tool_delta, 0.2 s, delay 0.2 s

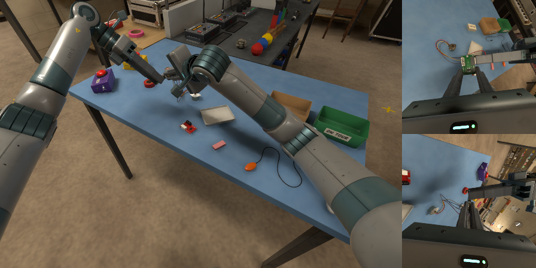R -111 344 595, -52 49 70, -50 -84 22, 6. L -155 366 597, 68 73 -1, 54 -51 -67, 39. Camera 531, 0 74 67, 100 0 0

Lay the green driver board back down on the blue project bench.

R499500488501500499494 L499493498503500497490
